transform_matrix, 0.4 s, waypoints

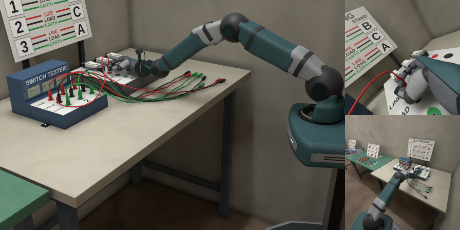R 838 -321 79, 96 22 -19, 22 -98 0, 2, tips 19 34 106, 19 56 108, 7 45 62. Base. Camera 374 1338 667, 11 -90 -43, -99 -12 -1
matrix: 0.184 0.220 0.958 0.838 0.041 -0.976 0.216 -0.321 0.982 -0.001 -0.188 0.079; gripper: 0.002; thumb: 0.019 0.034 0.106; index: 0.019 0.056 0.108; middle: 0.007 0.045 0.062
base: 0.000 0.000 0.000

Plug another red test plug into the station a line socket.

matrix: 0.287 0.229 0.930 0.837 0.067 -0.973 0.219 -0.321 0.956 0.000 -0.294 0.067; gripper: 0.000; thumb: 0.020 0.053 0.095; index: 0.022 0.039 0.096
